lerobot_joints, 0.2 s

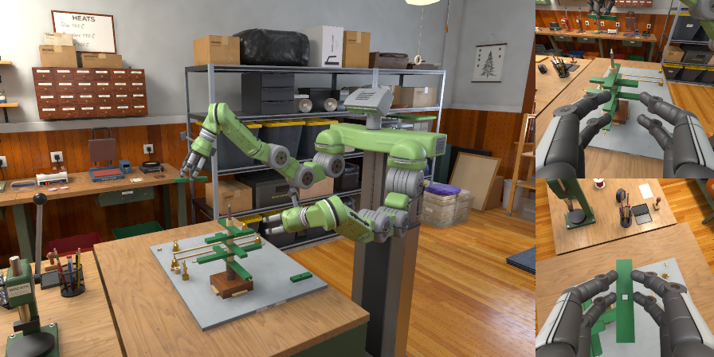R joints 3 79 37 18 39 -131 151, 750 -275 421, 47 -18 -87, -36 -93 0, 16, tips 18 -16 147, 18 16 146, -18 19 147, -18 -19 148. L joints 14 40 51 29 133 -145 83, 632 100 320, 2 -92 -39, -100 -3 0, 38, tips 18 27 147, 18 -27 147, -18 -27 147, -18 27 147. Torso joints 661. Base. Camera 1303 952 749, -58 -77 -25, -80 60 0
{"right_j1.pos": 3.4, "right_j2.pos": 78.6, "right_j3.pos": 36.7, "right_j4.pos": 17.9, "right_j5.pos": 38.7, "right_j6.pos": -131.1, "right_j7.pos": 150.8, "right_grip.pos": 13, "right_thumb_x.pos": 18.4, "right_thumb_y.pos": -16.4, "right_thumb_z.pos": 146.6, "right_index_x.pos": 18.4, "right_index_y.pos": 15.8, "right_index_z.pos": 146.3, "right_middle_x.pos": -18.4, "right_middle_y.pos": 18.7, "right_middle_z.pos": 147.5, "right_ring_x.pos": -18.4, "right_ring_y.pos": -19.3, "right_ring_z.pos": 147.7, "left_j1.pos": 13.7, "left_j2.pos": 40.4, "left_j3.pos": 50.9, "left_j4.pos": 29.3, "left_j5.pos": 133.0, "left_j6.pos": -145.3, "left_j7.pos": 83.1, "left_grip.pos": 30, "left_thumb_x.pos": 18.4, "left_thumb_y.pos": 26.9, "left_thumb_z.pos": 146.6, "left_index_x.pos": 18.4, "left_index_y.pos": -26.7, "left_index_z.pos": 146.7, "left_middle_x.pos": -18.4, "left_middle_y.pos": -27.1, "left_middle_z.pos": 146.5, "left_ring_x.pos": -18.4, "left_ring_y.pos": 27.1, "left_ring_z.pos": 146.6, "t1.pos": 660.7, "forward.pos": 0.0, "left.pos": 0.0, "turn_left.pos": 0.0}

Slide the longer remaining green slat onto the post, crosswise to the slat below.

{"right_j1.pos": 3.3, "right_j2.pos": 76.9, "right_j3.pos": 39.8, "right_j4.pos": 17.9, "right_j5.pos": 39.8, "right_j6.pos": -133.0, "right_j7.pos": 151.9, "right_grip.pos": 13, "right_thumb_x.pos": 18.4, "right_thumb_y.pos": -16.1, "right_thumb_z.pos": 146.8, "right_index_x.pos": 18.4, "right_index_y.pos": 16.1, "right_index_z.pos": 146.4, "right_middle_x.pos": -18.4, "right_middle_y.pos": 10.7, "right_middle_z.pos": 144.4, "right_ring_x.pos": -18.4, "right_ring_y.pos": -10.3, "right_ring_z.pos": 144.7, "left_j1.pos": 14.1, "left_j2.pos": 38.7, "left_j3.pos": 53.0, "left_j4.pos": 30.0, "left_j5.pos": 134.2, "left_j6.pos": -146.1, "left_j7.pos": 84.4, "left_grip.pos": 30, "left_thumb_x.pos": 18.4, "left_thumb_y.pos": 26.4, "left_thumb_z.pos": 146.7, "left_index_x.pos": 18.4, "left_index_y.pos": -26.8, "left_index_z.pos": 146.6, "left_middle_x.pos": -18.4, "left_middle_y.pos": -27.2, "left_middle_z.pos": 146.5, "left_ring_x.pos": -18.4, "left_ring_y.pos": 26.5, "left_ring_z.pos": 146.6, "t1.pos": 660.7, "forward.pos": -18.0, "left.pos": -2.8, "turn_left.pos": 2.7}
